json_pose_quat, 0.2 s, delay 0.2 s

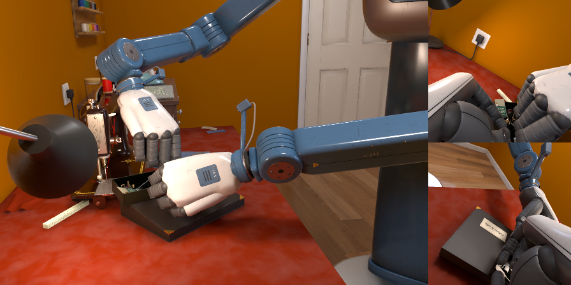R 604 -460 78, -2 -11 -99, 16 98 -11, 3, tips 24 49 155, 26 84 157, 9 62 105, -14 57 94, -30 55 85. L 651 -400 80, -23 -86 -45, -97 26 1, 0, tips 23 -57 174, 24 -75 175, 9 -62 102, -14 -57 91, -30 -56 82. Camera 1200 183 402, -75 -60 -28, -61 79 -2
{"right": {"position": [0.604, -0.460, 0.078], "rotation": [0.003, -0.080, -0.995, 0.054], "gripper": 0.003, "thumb": [0.024, 0.049, 0.155], "index": [0.026, 0.084, 0.157], "middle": [0.009, 0.062, 0.105], "ring": [-0.014, 0.057, 0.094], "little": [-0.030, 0.055, 0.085]}, "left": {"position": [0.651, -0.400, 0.080], "rotation": [0.420, 0.522, -0.672, 0.317], "gripper": 0.000, "thumb": [0.023, -0.057, 0.174], "index": [0.024, -0.075, 0.175], "middle": [0.009, -0.062, 0.102], "ring": [-0.014, -0.057, 0.091], "little": [-0.030, -0.056, 0.082]}}

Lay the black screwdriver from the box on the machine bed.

{"right": {"position": [0.604, -0.458, 0.073], "rotation": [0.003, -0.080, -0.995, 0.055], "index": [0.025, 0.084, 0.156], "little": [-0.029, 0.055, 0.085]}, "left": {"position": [0.651, -0.400, 0.079], "rotation": [0.420, 0.522, -0.671, 0.317], "thumb": [0.022, -0.053, 0.176], "index": [0.023, -0.080, 0.177], "middle": [0.009, -0.062, 0.105], "ring": [-0.014, -0.057, 0.093], "little": [-0.030, -0.056, 0.084]}}
